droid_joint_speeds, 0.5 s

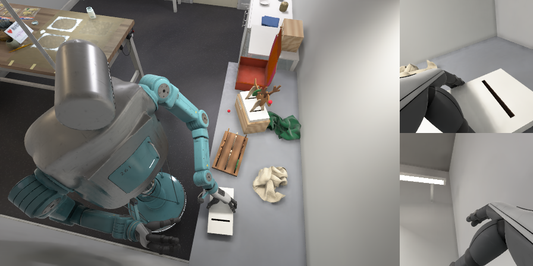R joints -16 11 -19 133 -157 -9 -156, 390 -90 429, 72 69 4, 39 -45 80, 96, tips 15 -12 123, 21 106 124, 4 106 125. L joints 23 27 -59 92 -8 -59 104, 466 120 49, 20 -35 -91, -87 -49 0, 96, tips 16 18 120, 22 -112 121, 4 -111 123. Torso joints 441. Base. Camera 472 -92 1108, -28 42 -86, 82 58 1

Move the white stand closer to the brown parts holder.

[0.00, 0.00, 0.00, 0.00, 0.00, 0.01, 0.00, 0.00, 0.000, 0.000, 0.000, 0.000, 0.000, 0.000, 0.000, 0.000, 0.000, -0.13, 0.15, 0.05, 0.06, -0.06, 0.07, 0.13, 0.00, -0.002, 0.002, -0.001, 0.000, 0.002, 0.000, 0.000, 0.000, 0.000, -0.001, 0.000, 0.000, 0.000]
